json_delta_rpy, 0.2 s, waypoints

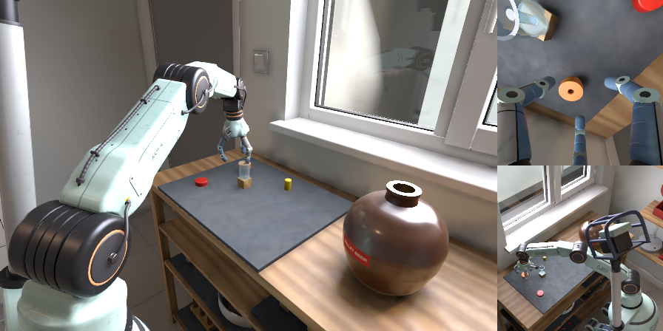R 559 357 78, 10 0 -100, 0 100 0, 84, tips 0 -50 146, 43 25 146, -44 25 146. Base. Camera -66 -428 497, 59 69 -42, 76 -65 0

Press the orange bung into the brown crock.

{"arm": {"position": {"x": 11.0, "y": -6.3, "z": -4.0}, "grip": 0.53, "thumb": {"thumb_x": 0.0, "thumb_y": 5.0, "thumb_z": 0.0}, "index": {"index_x": -4.0, "index_y": -1.4, "index_z": 0.0}, "middle": {"middle_x": 4.0, "middle_y": -3.0, "middle_z": 0.0}}, "base": {"forward": 0.0, "left": -0.1, "turn_left": 0.0}}
